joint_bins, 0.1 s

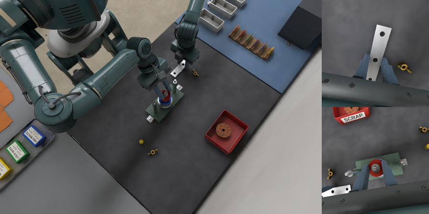R joints 86 18 -99 111 -126 85 97, 454 -10 105, 49 -1 -87, -1 -100 0, 30. L joints 87 44 -111 111 -101 69 159, 401 177 15, 1 0 -100, 100 -1 1, 28. Torso joints 428. Base. Camera 677 -271 864, -24 26 -94, 76 65 -2

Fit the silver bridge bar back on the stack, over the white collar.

129 128 129 128 129 128 128 69 128 128 128 128 128 128 128 40 128 128 128 128
